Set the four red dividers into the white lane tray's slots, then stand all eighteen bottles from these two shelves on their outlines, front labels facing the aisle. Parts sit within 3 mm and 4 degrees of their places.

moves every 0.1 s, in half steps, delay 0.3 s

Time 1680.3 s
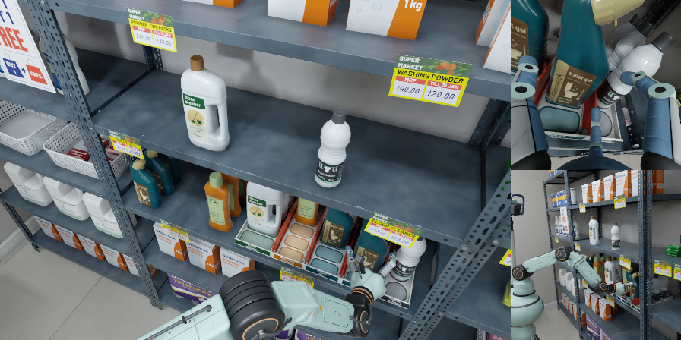C543 R587735403553527581584500445107t500407642i542525647m462522646e494660333

R452502513
R427502520
R413500523
R407500524
R411502524
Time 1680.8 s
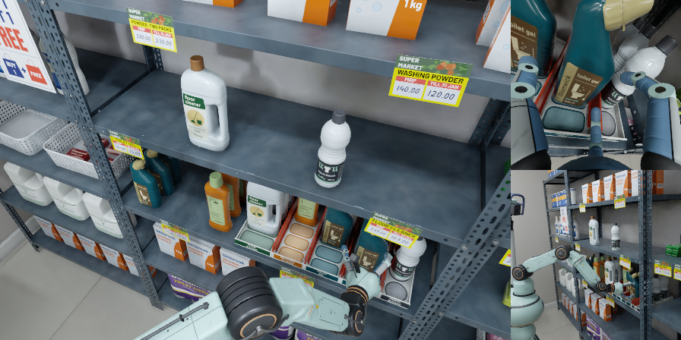C543 R582735405553527581584500445107t500407642i542525647m462522646e492657335

R411502524
R409502524
R405500524
R401502525
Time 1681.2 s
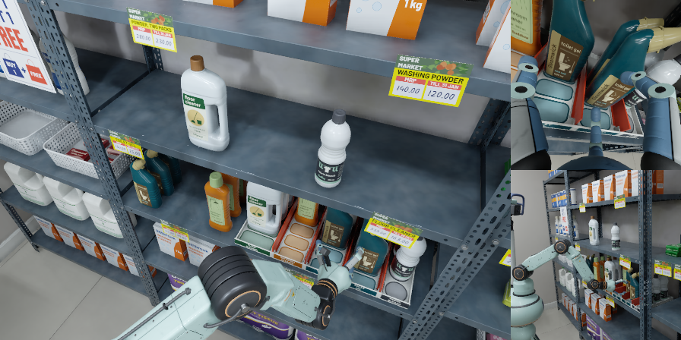C543 R563735410553526581584500445107t500407642i542525647m462522646e484648340

R403502526
R407502526
R407502526
R401500525500498500500
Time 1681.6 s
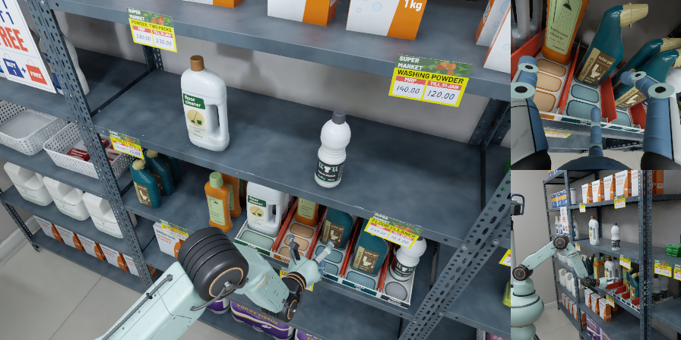C543 R541736415553526581584500445107t500407642i542525647m462522646e475642346

R398502527
R398502527
R396502527
R396500527
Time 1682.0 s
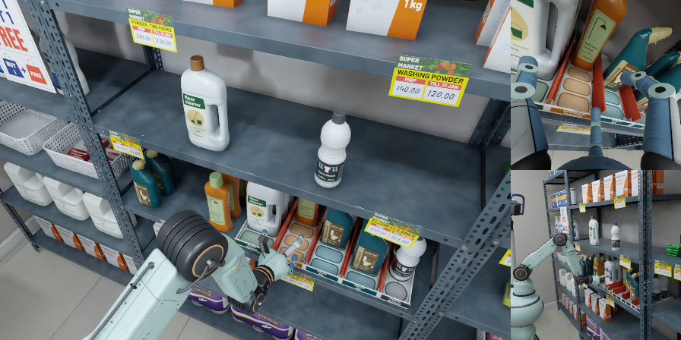C543 R520736421552526581584500446107t500407642i542525647m462522646e465638353

R398500527
R398502527
R398502527
R398502527
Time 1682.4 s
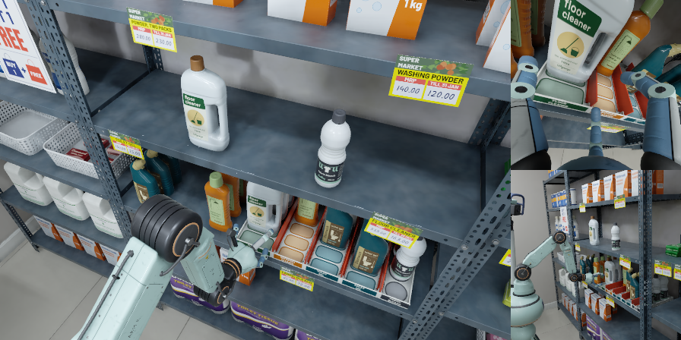C543 R497736427552526581584500446107t500407642i542525647m462522646e453636361

R398502527
R399502525
R397502525
R398502527
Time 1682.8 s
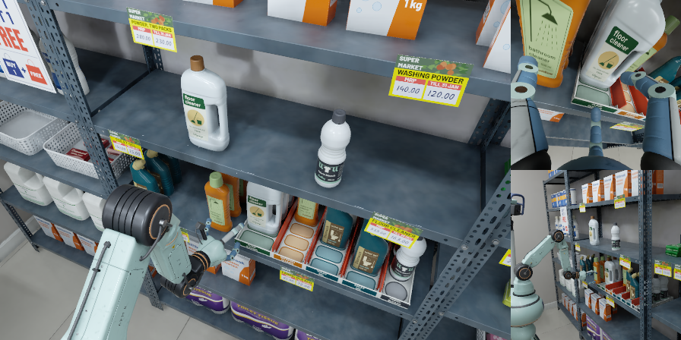C543 R474737434552526581584501446107t500407642i542525647m462522646e437635368

R398500527
R398500527
R396500527
R396502527
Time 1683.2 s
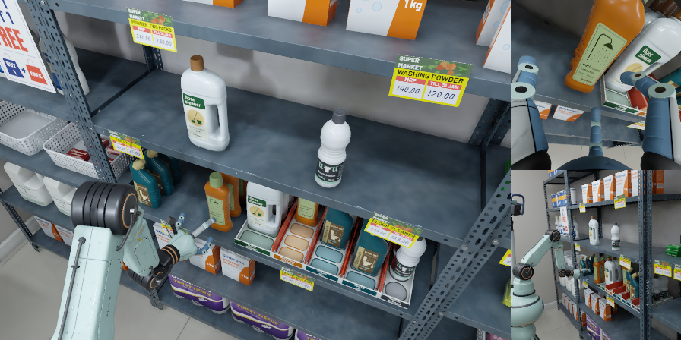C543 R452737439552526581584501446107t500407642i542525647m462522646e420636373

R396502527
R398502527
R400500529
R402500532
